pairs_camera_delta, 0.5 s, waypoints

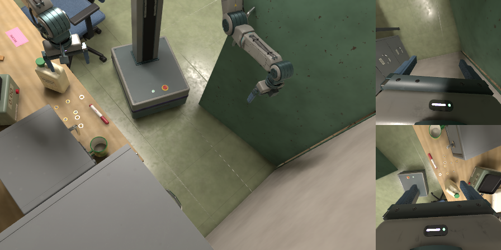R -421 -218 1021, -16 38 91, -91 30 -28, 110. L 331 -130 1301, -16 38 91, 91 -30 28, 110. Camera 2057, 16 -38 -91

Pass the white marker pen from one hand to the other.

R: position x=-5 y=+4 z=+16 rotation rx=-0.5 ry=+0.7 rz=-2.1 grip=-42 | L: position x=-33 y=+6 z=+10 rotation rx=-1.2 ry=-1.6 rz=-0.1 grip=-40
